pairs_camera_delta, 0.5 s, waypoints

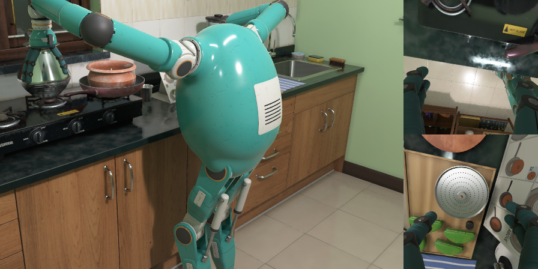R 117 -341 2350, -3 94 35, -87 -19 45, 108, tips 0 -63 146, 12 62 147, -12 63 147. L -511 -199 1491, -3 93 36, 59 -28 76, 126, tips 0 75 145, 12 -74 147, -12 -74 147. Base. Camera 661, 3 -93 -36

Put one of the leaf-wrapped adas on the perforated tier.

R: position x=+100 y=+24 z=+111 rotation rx=+0.1 ry=+8.9 rz=+3.4 grip=+1 thumb thumb_x=+0 thumb_y=+0 thumb_z=+0 index index_x=+0 index_y=+0 index_z=+0 middle middle_x=+0 middle_y=+0 middle_z=+0 | L: position x=+0 y=+0 z=+0 rotation rx=-0.1 ry=+0.0 rz=+0.0 | base forward=+0 left=+0 turn_left=+0.0
